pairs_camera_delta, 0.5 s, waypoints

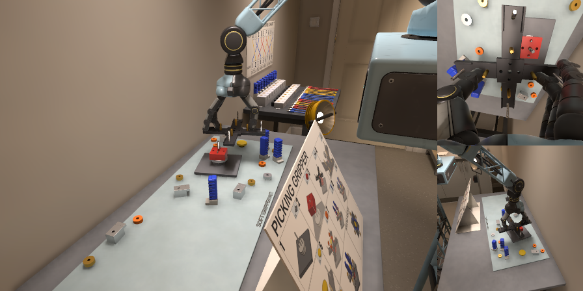R 54 -77 959, 3 91 42, -98 -5 20, 98, tips 0 -62 176, 30 95 176, 0 59 178, -30 102 174. Camera 505, -4 -90 -43

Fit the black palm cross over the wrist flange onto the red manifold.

position x=-42 y=+17 z=-16 rotation rx=+0.0 ry=-1.0 rz=+0.0 grip=-15 thumb thumb_x=+0 thumb_y=+13 thumb_z=+0 index index_x=+0 index_y=+1 index_z=-1 middle middle_x=+0 middle_y=-19 middle_z=-1 ring ring_x=+0 ring_y=+6 ring_z=-4
